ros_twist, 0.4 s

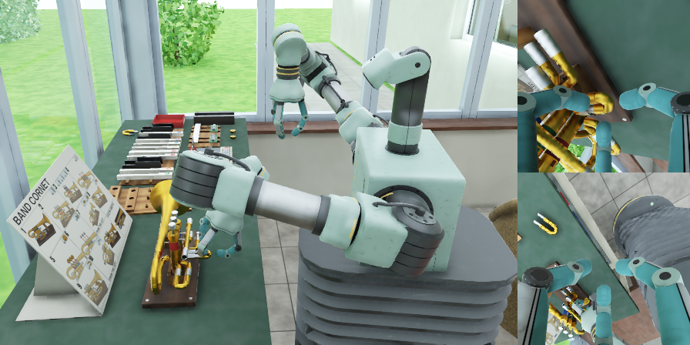R 280 -278 317, 0 0 -100, -63 78 0, 31, tips 0 -24 147, 21 12 147, -20 12 147. L 455 -23 79, 44 8 -90, -88 -16 -45, 34, tips 0 27 131, 21 -12 130, -20 -12 130. Base. Camera 224 880 735, 10 -90 -43, -99 -11 0

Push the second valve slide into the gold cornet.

right_twist: {linear: {x: 0.000, y: 0.000, z: 0.000}, angular: {x: 0.00, y: 0.00, z: 0.00}}
right_gripper: {position: 0.032}
right_thumb: {thumb_x: 0.000, thumb_y: 0.000, thumb_z: 0.000}
right_index: {index_x: 0.000, index_y: 0.000, index_z: 0.000}
right_middle: {middle_x: 0.000, middle_y: 0.000, middle_z: 0.000}
left_twist: {linear: {x: -0.004, y: 0.001, z: -0.007}, angular: {x: 0.01, y: -0.10, z: 0.00}}
left_gripper: {position: 0.018}
left_thumb: {thumb_x: 0.000, thumb_y: -0.009, thumb_z: 0.002}
left_index: {index_x: -0.008, index_y: 0.004, index_z: 0.004}
left_middle: {middle_x: 0.010, middle_y: 0.007, middle_z: 0.001}
cmd_vel: {linear: {x: 0.000, y: 0.000}, angular: {z: 0.000}}
